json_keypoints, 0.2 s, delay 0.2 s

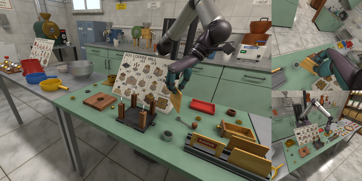R 552 228 210, 0 1 -100, 58 -81 -1, 2, tips 15 38 124, 23 55 125, 7 55 125, -10 40 59, -20 38 54. Base. Camera 1013 303 419, -78 -43 -45, -50 86 4
{"arm": {"points": [551.8, 227.4, 330.3, 545.5, 237.1, 210.4, 558.3, 219.4, 210.3], "thumb": [15.0, 38.4, 123.6], "index": [23.1, 55.4, 125.1], "middle": [6.7, 54.9, 125.1], "ring": [-9.5, 39.8, 59.1], "little": [-20.3, 38.0, 54.2]}, "base": [0.0, 0.0, 0.000]}

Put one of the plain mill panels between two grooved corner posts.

{"arm": {"points": [551.0, 140.6, 354.2, 549.6, 151.0, 234.3, 552.5, 131.2, 234.2], "thumb": [15.9, 47.5, 120.6], "index": [22.3, 51.2, 123.7], "middle": [6.1, 49.5, 122.5], "ring": [-9.8, 40.1, 59.1], "little": [-19.6, 37.8, 54.8]}, "base": [-0.1, 0.1, 0.000]}
